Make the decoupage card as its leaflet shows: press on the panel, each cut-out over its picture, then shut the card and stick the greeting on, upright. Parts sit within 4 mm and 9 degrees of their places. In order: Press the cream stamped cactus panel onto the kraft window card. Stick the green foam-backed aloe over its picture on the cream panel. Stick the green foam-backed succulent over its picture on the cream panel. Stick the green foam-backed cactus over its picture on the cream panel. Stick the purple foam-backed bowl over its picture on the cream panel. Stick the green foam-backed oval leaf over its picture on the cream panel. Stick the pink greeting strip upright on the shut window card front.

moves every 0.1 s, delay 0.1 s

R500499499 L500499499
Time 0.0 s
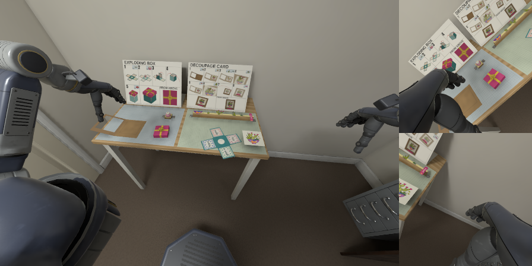C546 R622577324500600500527500596096t515488623i521606624m504606625r487607622l472604602e624577240 L415573352500600500473500404096t515512623i521394624m504394625r487393622l472396602e382573276 E516547

B502502501
B508507505
R499500500 B516514510
B524520515
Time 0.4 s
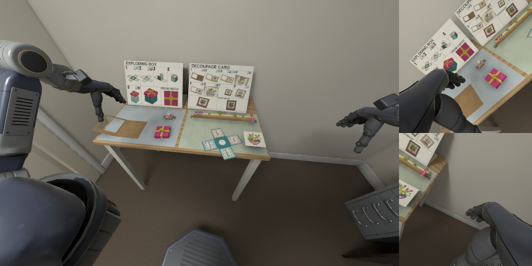C546 R622577324500600500527500596096t515488623i521606624m504606625r487607622l472604602e623577242 L415572353500600500473500404096t515512623i521394624m504394625r487393622l472396602e381573278 E516547

L497503503 B530526519
B536532523
B541537527
B545540529
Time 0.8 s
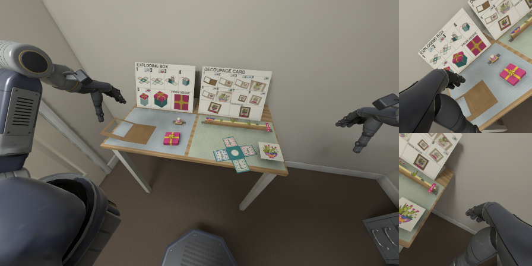C546 R622578324500600500527500596096t515488623i521606624m504606625r487607622l472604602e625577237 L415572352500600500473500404096t515512623i521394624m504394625r487393622l472396602e383573275 E516547

B547543531
B549545532
B549545532
B548543532
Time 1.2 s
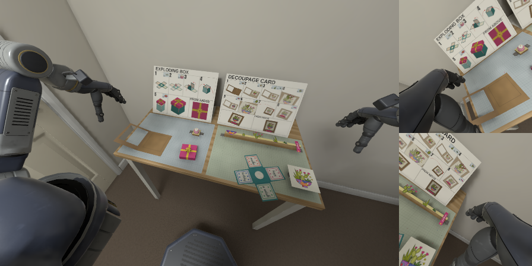C546 R622577324500600500527500596096t515488623i521606624m504606625r487607622l472604602e625577235 L415573352500600500473500404096t515512623i521394624m504394625r487393622l472396602e384573274 E516547

B546541531
B544539528
B539535525
B533529521
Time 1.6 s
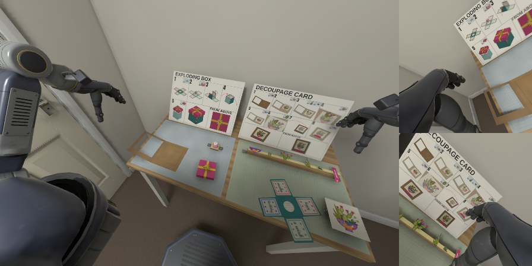C546 R622577323500600500527500596096t515488623i521606624m504606625r487607622l472604602e625577236 L415573352500600500473500404096t515512623i521394624m504394625r487393622l472396602e384573274 E516547

B527524517
B520518513
B513511508
hold
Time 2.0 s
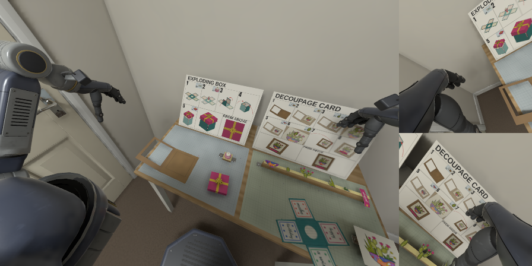C546 R623577323500600499527500596096t515488623i521606624m504606625r487607622l472604602e625577239 L415573351500600499473500404096t515512623i521394624m504394625r487393622l472396602e382573275 E516547

hold
hold
hold
hold
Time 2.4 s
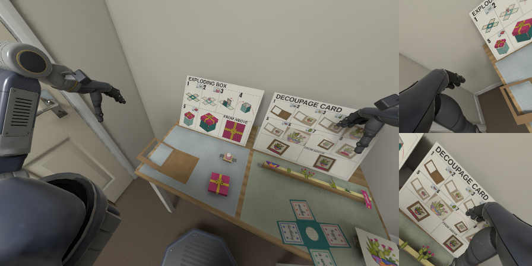C546 R622577323500600500527500596096t515488623i521606624m504606625r487607622l472604602e624577240 L415572352500600500473500404096t515512623i521394624m504394625r487393622l472396602e381573276 E516547

hold
hold
hold
hold
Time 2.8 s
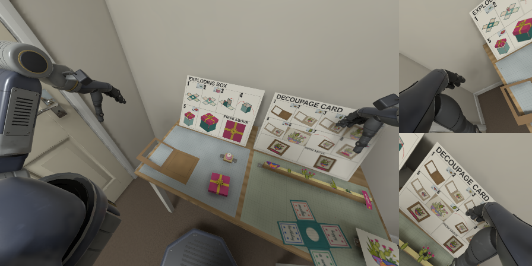C546 R622577324500600500527500596096t515488623i521606624m504606625r487607622l472604602e624577240 L415573352500600500473500404096t515512623i521394624m504394625r487393622l472396602e382573276 E516547

E492505
E471517
E447531
E437536
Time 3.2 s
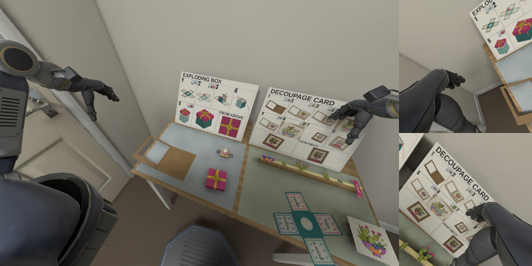C549 R616577332500600500520500598096t515488623i521606624m504606625r487607622l472604602e623576249 L407572347500600500480500402096t515512623i521394624m504394625r487393622l472396602e379572269 E512549

E450529
hold
hold
hold
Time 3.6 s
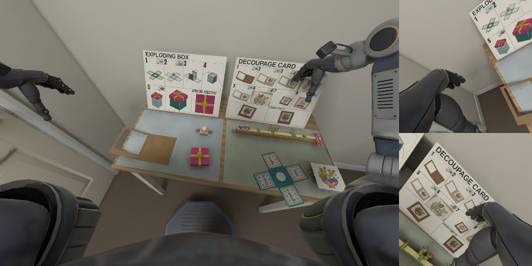C555 R593574356500600500500500600096t515488623i521606624m504606625r487607622l472604602e617574276 L386570328500600500500500400096t515512623i521394624m504394625r487393622l472396602e374570246 E500556

hold
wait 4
Ri501500500r500487501l500497502
Ri502500500m501500500r500460494l502476507
Rm502500500r502439468l506444494
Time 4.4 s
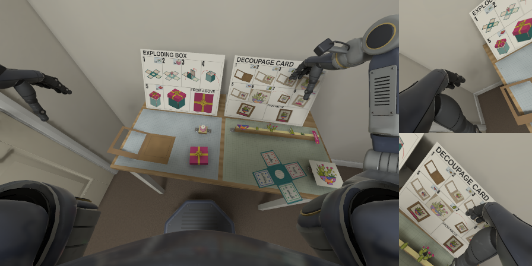C556 R592574356500600500499500600096t515488623i522605624m504606625r487599622l472603603e616574277 L385569327500600500501500400096t515512623i521394624m504394625r487393622l472396602e373570245 E500556

Ri502500500m502500500r503448451l507438465
Rr502474452l505460454
Rr501495473l502489463
Rr500500490l500501487
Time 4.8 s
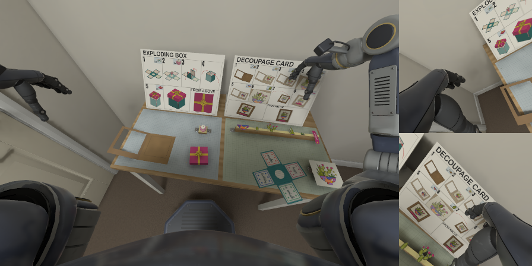C556 R592574356500600500499500600096t515488623i524605624m506606625r490540572l479537569e616574277 L385569327500600500501500400096t515512623i521394624m504394625r487393622l472396602e373570245 E500556

Rl501500497
Rr500500499l501500498 Lt509495502i500496498m500499500
Lt540471500i502488494m500489498r500496499l500499499
Lt559440485i504472483m500473493r498485494l497496497
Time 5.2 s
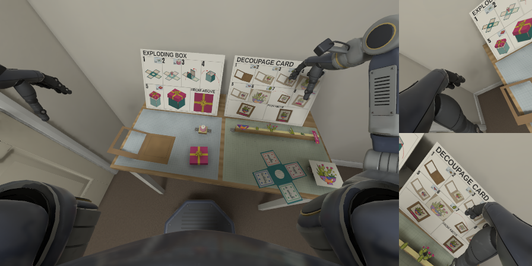C556 R592574357500600500499500600096t515488623i524605624m506606625r490540566l479538561e616574277 L385569327500600500501500400096t520510624i521394624m504393625r487393622l472396602e373570245 E500556

Rl500501499 Lt549415465i505464474m500465486r497476489l493488491
Lt507411452i504471476m500470483r496473484l489482485
Lt483438464i502486486r497482487l491484485
Lt483471482m501491492r498491492l494490488
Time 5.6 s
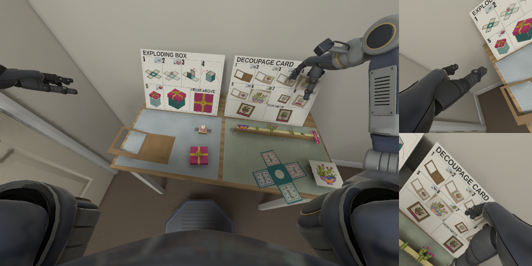C556 R592574357500600500499500600096t515488623i524605624m506606625r490540566l479539560e616574277 L385569327500600500501500400043t575416586i526359601m504356610r484366608l464383592e373570245 E500556

Lt490493497i499504504m500499499r499496496l498497496
Lt496508507i493527520m499523514r500512509l499500500
Lt490522512i491559527m499577513r503555517l503529516
Lt481536510i493579518m502599477r506592493l511568507
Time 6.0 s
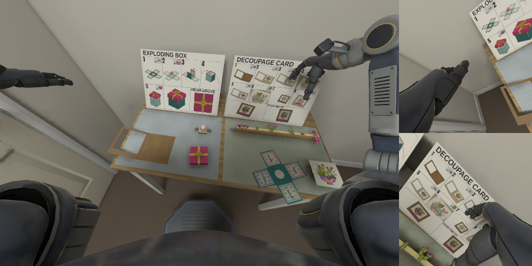C556 R592574356500600500499500600096t515488623i524605624m506606625r490540566l479539560e616574277 L385569327500600500501500400018t558403581i522375614m503364616r483367609l461380589e373570245 E500556

Lt469544499i497561506m503577457r507583454l516578477
Lt472537493m503532459r505545450l512553458
Lt481523494i500510498l507516467
Lt491510497i500504499m500502493r500501493l503502488
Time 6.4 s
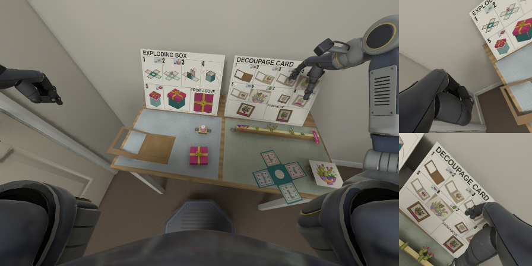C556 R592574357500600500499500600096t515488623i524605624m506606625r490540566l479539560e616574277 L385569327500600500501500400000t525453582i516446626m506456579r490460571l477462565e373570245 E500556

Rt500502501i500497501m500498500 Lt497502499i500504499m500500495r500500495l501500495
R502501497499501501500t500510501i500487501m500490500 L502502499500502499500t498502499i501505498
R505503494498503502500t500511501i500485501m500488500 L503506499500504499500t499501499i501504499r500499497
R511505488496507505500t500513501i500488500m500488500 L506512499500508497500
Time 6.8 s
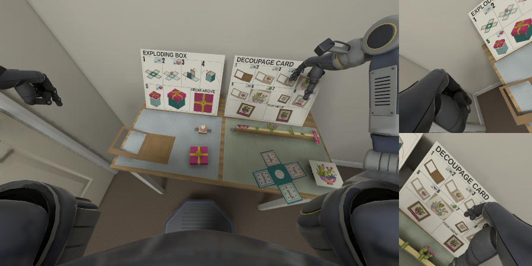C556 R593575355499600498502502600085t515496624i524594626m506598625r490540566l479539560e616574276 L386571327501600500498500400000t521456581i517452625m506456574r490460566l478462560e374571245 E500556

R516508483494510507500t500512500i500490500m500488500 L510518499500512495500i500501500
R519511480493513508500t500513500i500489500m500488500 L512523499500515495500
R520512478492514509500t500512500i500489500m500488500 L513525499501517495500
R521511477492513510500t500512500i500489500m500488500e507501481 L513525499501517494500
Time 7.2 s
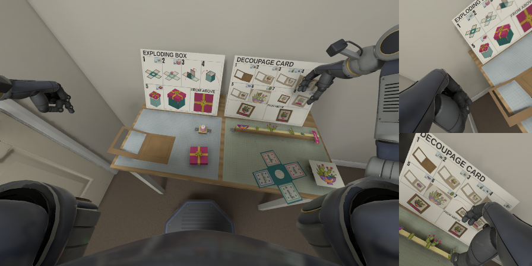C556 R599579348487599491517511598060t515509624i524582626m506585625r490540566l479539560e617576272 L390579327507600499479500402000t521456580i517452624m506456574r490460566l478462560e376578245 E500556

R520512477492513510500t500510500i500488500m500488500e511493474 L513525499500517493500
R521512477492514509500t500509500i500487500m500488500e512489471 L513525499500517494500
R521512477492514509500t500509500i500487500m500488500e510489472 L513525500500516494500
R521512477492514509500t500510500i500493500m500489500e507492475 L513525500500516494500
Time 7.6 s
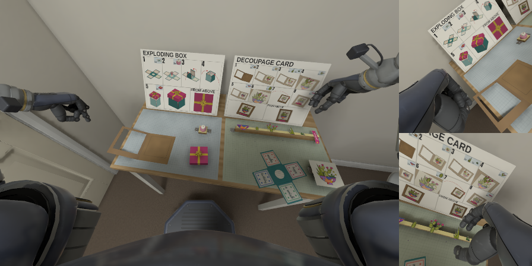C556 R609585337468593483535529589030t515522625i524566626m506569626r490540566l479539560e622574258 L397592328517598496452505412000t521456580i517452624m506456574r490460566l478462560e381588247 E500556

R521512477492513509500t500510500i500496500m500495500e506492476 L513526500500517494500
R521512476492513509500t500504500m500496500e504494479 L513526500500517494500
R520511476492514509500t500502500i500498500m500499500e501501483 L513525499500517494500
R520512476492514510500t500506498i499496498m500495498r500500499l500500499e501499483 L512524499500516494500
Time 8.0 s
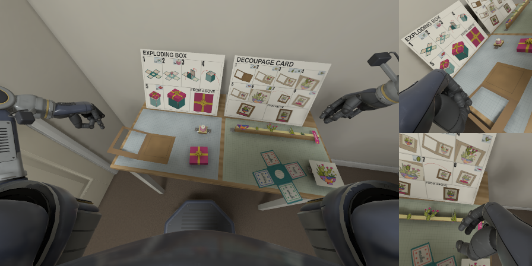C556 R616590328454586480546543577017t515530625i524562626m506562626r490540566l479539560e624572250 L402602328524597491434509425000t521456580i517452624m506456574r490460566l478462560e383593249 E500556

R520513477492513510500t500502500i500500499m500499500r501500500l500500499e502494482 L511523500500515494500
R521512476492513509500i500501500r500500501l501500500e501496484 L509518500500512496500
R521512476492514509500r500500501l500500501e500500488 L506512499500508497500
R520513476492514509500 L503506499500504498500
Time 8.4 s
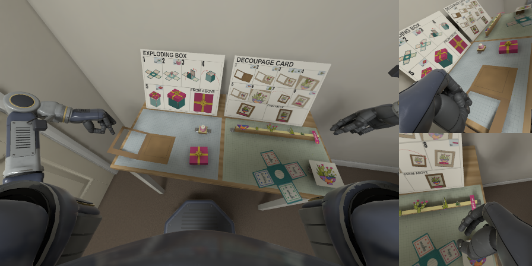C556 R625595318437576481553559560014t515532624i524561625m506561625r490540566l479539559e624571243 L407611328529595485421515440000t521456580i517452624m506456574r490460566l478462560e386596253 E500556

R520513476492513509500
R520512476491513509500
R520512475491513509500
R519513475492514509500
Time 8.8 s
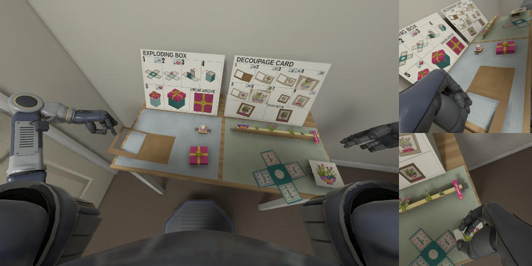C556 R633600308424563487554574540014t515532625i524562625m506561625r490540566l478539560e624572238 L408612328530594485420516442000t521456580i517452624m506456574r490460566l478462560e386596254 E500556

R519513476492514509500
R520512476492513509500
R520512475492513509500
R519513475492513509500
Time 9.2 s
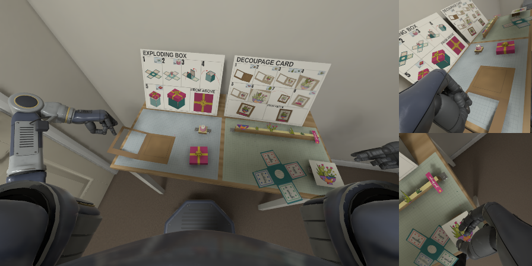C555 R642605298414550497549585519014t515532625i524562625m506561625r490540566l478539560e623573236 L408612328530594485420516442000t521456580i517452624m506456574r490460566l478462560e386596254 E500556

R518513475492513509500e502494501
R517514477492512508500e501493502
R515516480493511506500e502495505
R510520487496508504500
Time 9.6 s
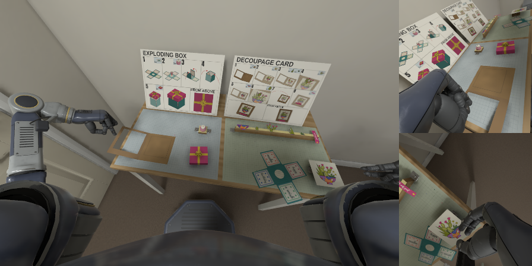C555 R650611288408539510539592500014t515532625i524562625m506561625r490540566l478539560e624571237 L408612328530594485420516442000t521456580i517452624m506456574r490460566l478462560e386596254 E500556

R505524493498504502500
R501521497499501501500
R500514498
R500508499
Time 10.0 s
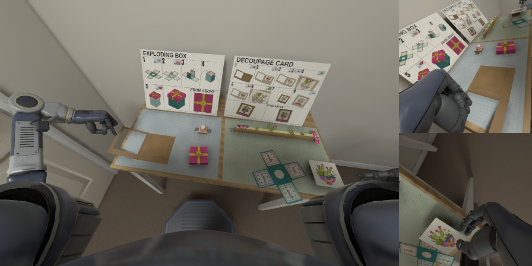C556 R652621286408536514535593495014t515532625i524562625m506561625r490540566l478539560e623574240 L408612328530594485420516442000t521456580i517452624m506456574r490460566l478462560e386596254 E500556

hold
hold
R499499499
hold
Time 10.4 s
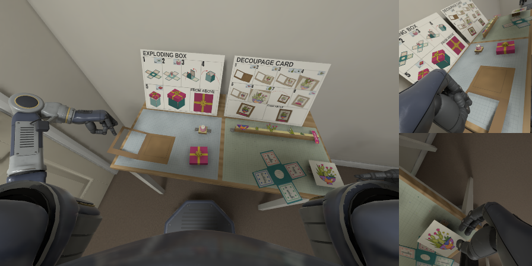C555 R652622286408536514536593495014t515532625i524562625m506561625r490540566l478539560e623574240 L408612328530594485420516442000t521456580i517452624m506456574r490460566l478462560e386596254 E500556

hold
L499499498
hold
hold
R497504501
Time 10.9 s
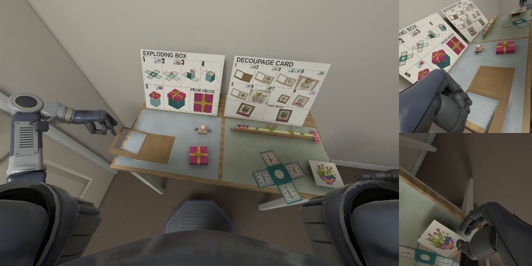C555 R652622286408536514536593495014t515532625i524562625m506561625r490540566l478539560e623574240 L407612328530594485420516442000t521456580i517452624m506456574r490460566l478462560e386596254 E500556

R494509504
R490516506
R487519507499500500500
R485516506
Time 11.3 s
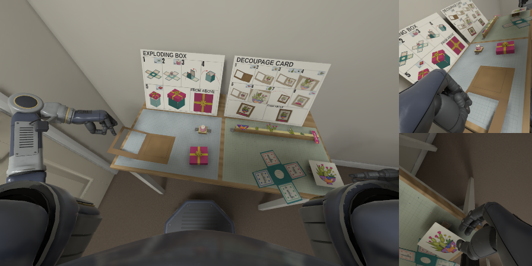C555 R650626288408536514536593495014t515532625i524562625m506561625r490540566l478539560e622577239 L407612328530594485420516442000t521456580i517452624m506456574r490460566l478462560e386596254 E500556

R484510504
R486504502e496507489
R489500501
R492500500
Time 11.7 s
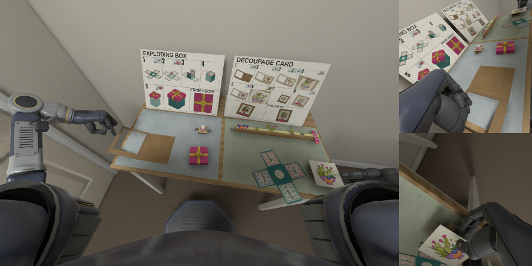C555 R643631290408536513536593494014t515532625i524562625m506561625r490540566l478539560e620582235 L407612328530594485420516442000t521456580i517452624m506456574r490460566l478462560e386596254 E500556

R495500500
hold
R499499499
hold
hold
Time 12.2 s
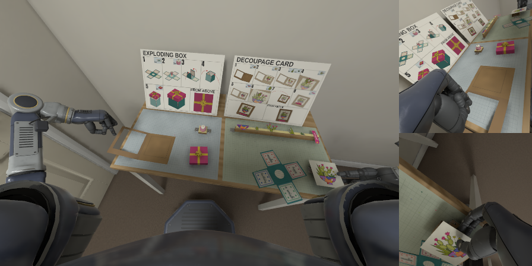C555 R641631290408536513536593494014t515532625i524562625m506561625r490540566l478539560e619583234 L407612328530594485420516442000t521456580i517452624m506456574r490460566l478462560e386596254 E500556

hold
hold
hold
R499499498
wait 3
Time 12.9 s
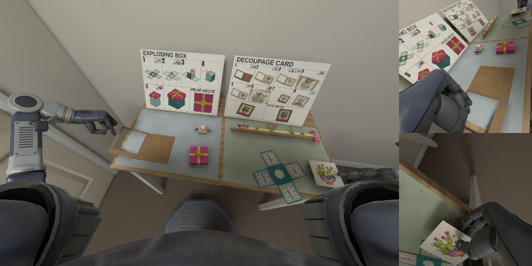C555 R641631290408536513536593494014t515532625i524562625m506561625r490540566l478539560e619583234 L407612328530594485420516442000t521456580i517452624m506456574r490460566l478462560e386596254 E500556

Rt500506500i500495500m500495500
hold
Rt500506500i500494500m500494500
Rt500506500i500494500m500494500
Rt500505500i500494500m500495500
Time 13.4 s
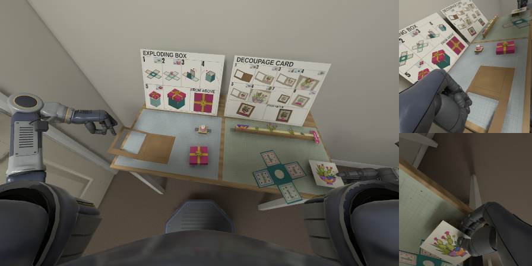C555 R641631290408536513536593494002t515538625i524555626m506554626r490540566l478539560e619583234 L407612328530594485420516442000t521456580i517452624m506456574r490460566l478462560e386596254 E500556

Rt500502499i500498499m500499499
Rt500504498i499499499m500499498r500500498l501500498
Rr500500497l501500497
Rt500507498i499497499m500496499
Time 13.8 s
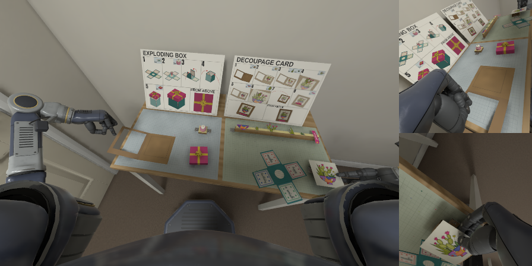C555 R641631290408536513535593494000t515539624i524553625m506554625r490540566l479539559e619583234 L407612328530594485420516442000t521456580i517452624m506456574r490460566l478462560e386596254 E500556

Rt500506499r500500497l500500498
Rl500501498
R500498499r500501498 L501500499
R500496499 L503502499
R499493500 L507505500
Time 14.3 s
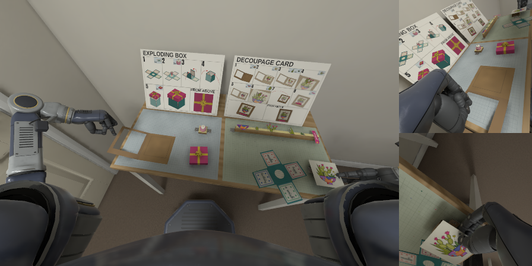C555 R641631290408536513536593494000t515540625i523553625m506553626r490541562l479540556e619583234 L408612328530594485420516442000t521456580i517452624m506456574r490460566l478462560e386597254 E500556

R498490500 L511507501
R496486500 L514509501
R493483500 L516510500
R486480501 L517510500e505507497
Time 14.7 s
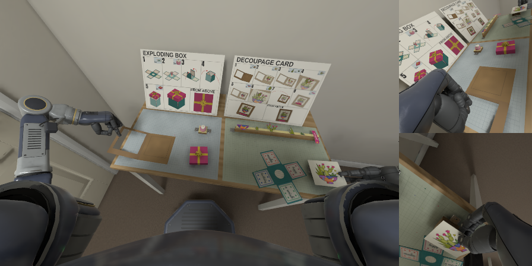C555 R640627290408536513536593494000t515540625i523553625m506553626r490541562l479540556e619583233 L412615328529594485420516442000t521456580i517452624m506456574r490460566l478462560e388599254 E500556

R477478503e497500487 L516510501
R467482506e497497482 L516511501
R457489508e496496478 L516511500501500500500
R450495509e493503481 L516510500
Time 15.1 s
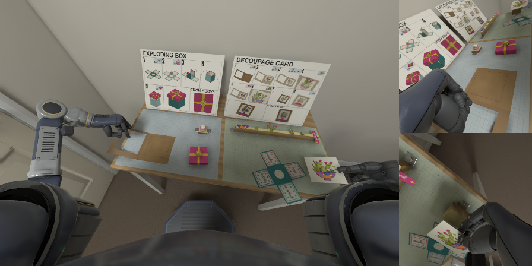C555 R630619292408537513536593494000t515540625i523553625m506552626r490541562l479540556e618582227 L420620329529594485420516442000t521456580i517452624m506456574r490460566l478462560e391602253 E500556

R447498509e487519490 L516510501
R446499510e481535500 L517510501
R446500510e479538506 L516510501
R446500510e481531507 L512508501500499500500
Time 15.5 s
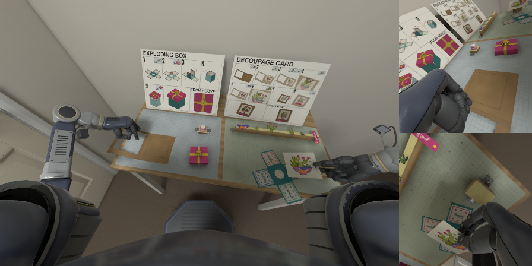C555 R604617297408536513536593494000t515540625i523553625m506552626r490541562l479540556e610594222 L428625330529594485420516442000t521456580i517452624m506456574r490460566l478462560e395607253 E500556

R447499510 L508505500
R446499510e491512503 L504502499
R446500510e501499500
R447500509e505495502 L500500499
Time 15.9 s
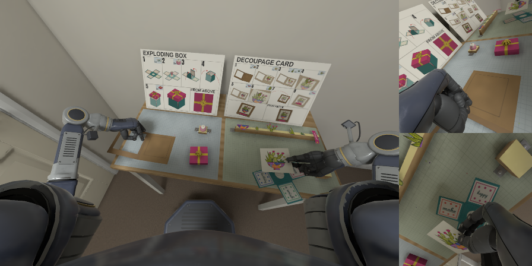C555 R584617301408537513536593494000t515540625i523553625m506552626r490541562l479540556e606600224 L431627330529594485420516442000t521456580i517452624m506456574r490460566l478462560e396608253 E500556

R447500509e502502509
R447500510e498509517
R446499510e498511522
R447499510e498510527
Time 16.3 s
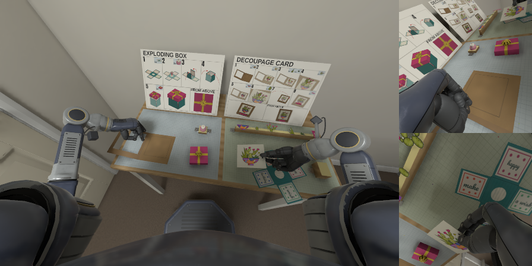C555 R557618306408536513536593494000t515540625i523553625m506552626r490541562l479540556e607602230 L432627330529594485420516442000t521456580i517452624m506456574r490460566l478462560e396608253 E500556

R447500510e497510531
R447500510e496509536 L500499499
R447500509e495508540
R447499510500501500500e489510544
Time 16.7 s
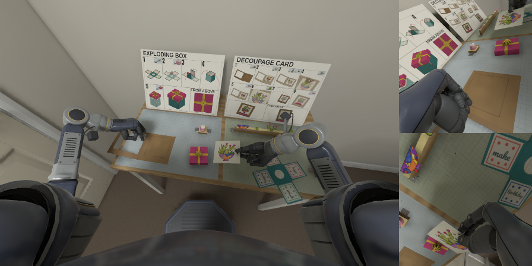C555 R536618310408536513536593494000t515540625i523553625m506552626r490541562l479540556e606605242 L432627330529594485420516442000t521456580i517452624m506456574r490460566l478462560e396608252 E500556

R447499510e482511545
R447500510e480508546
R447500509e479503547
R447500510e477499548
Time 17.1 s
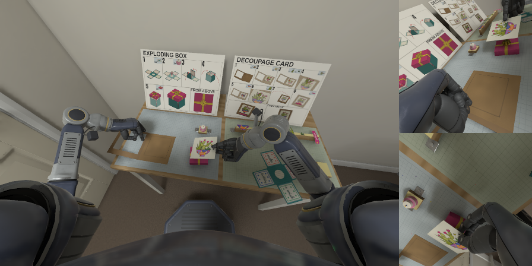C556 R509618315408536513536593494000t515540625i523553625m506552626r490541562l479540556e596609268 L432627330529594485420516442000t521456580i517452624m506456574r490460566l478462560e396608252 E500556

R447499510e473496547
R448499510e470494545
R448500511e467491542
R450502511501501501500t501506498i500498500r500500499l500500499e462497530
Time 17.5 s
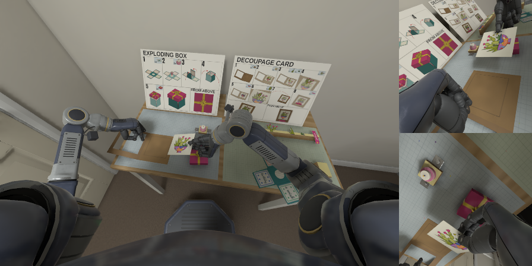C556 R488618319408537513536593493000t515540625i523553625m506552626r490541562l479540556e586607283 L432627330529594485420516442000t521456580i517452624m506456574r490460566l478462560e397608252 E500556

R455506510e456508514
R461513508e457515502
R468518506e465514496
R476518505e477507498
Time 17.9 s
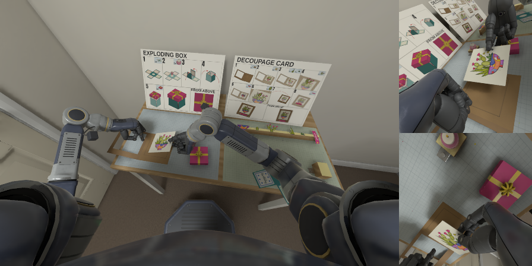C556 R467621323408536514535593494000t515540625i524553626m506552626r490541561l479540555e568609291 L432627330529594485420516442000t521456580i517452624m506456574r490460566l478462560e397608252 E500556

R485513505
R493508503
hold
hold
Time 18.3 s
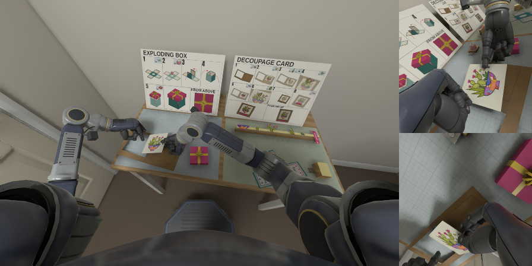C556 R459627325408536514535593494000t515540625i524553626m506552626r490541561l479540555e562611291 L432627330529594485420516442000t521456580i517452624m506456574r490460566l478462560e397608252 E500556

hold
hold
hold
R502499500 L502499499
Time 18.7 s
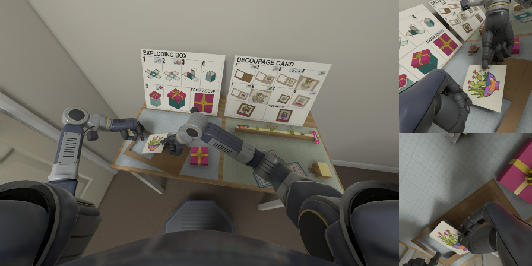C556 R459627325408536514535593494000t515540625i524553626m506552626r490541561l479540555e562611291 L432627330529594485420516442000t521456580i517452624m506456574r490460566l478462560e397608252 E500556

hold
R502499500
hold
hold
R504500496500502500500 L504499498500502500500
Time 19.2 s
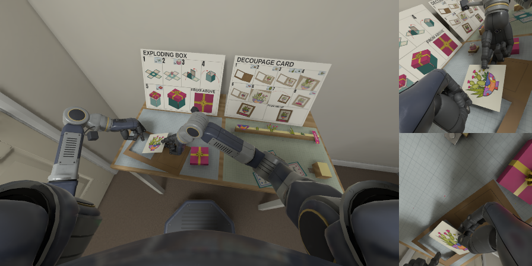C556 R459627325408536514535593494000t515540625i524553626m506552626r490541561l479540555e562611291 L432627330529594485420516442000t521456580i517452624m506456574r490460566l478462560e397608252 E500556

R507499492500503500500e499509488 L508499496500504500500
R512499486500506500500e498516478 L514499493500506500500
R515500482500508500500e498520470 L519499491500508500500
R517499481500509500500e497520465 L521499490500509500500
